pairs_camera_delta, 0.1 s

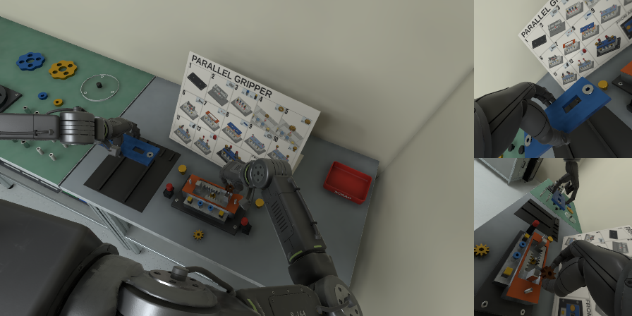R -18 80 861, -7 53 85, -76 -58 30, 10, tips 13 23 104, 13 54 105, 5 38 53, -9 36 47, -18 35 43. L -302 -37 871, -5 54 84, -42 75 -51, 54, tips 12 -4 105, 20 -71 106, 5 -71 105, -9 -36 47, -18 -35 43. Base. Camera 876, 6 -54 -84

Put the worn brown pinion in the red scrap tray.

R: position x=+70 y=+10 z=-5 rotation rx=+0.3 ry=+10.3 rz=+17.0 grip=-10 thumb thumb_x=+1 thumb_y=+15 thumb_z=-4 index index_x=+2 index_y=-14 index_z=-5 ring ring_x=+0 ring_y=+0 ring_z=+0 little little_x=+0 little_y=+0 little_z=+0 | L: position x=+1 y=+0 z=-1 rotation rx=+0.0 ry=-0.1 rz=+0.0 grip=-15 thumb thumb_x=+2 thumb_y=-27 thumb_z=-3 index index_x=-1 index_y=+13 index_z=-2 middle middle_x=+0 middle_y=+13 middle_z=-2 ring ring_x=+0 ring_y=+1 ring_z=+0 little little_x=+0 little_y=+0 little_z=+0 | base forward=+0 left=+0 turn_left=+0.0
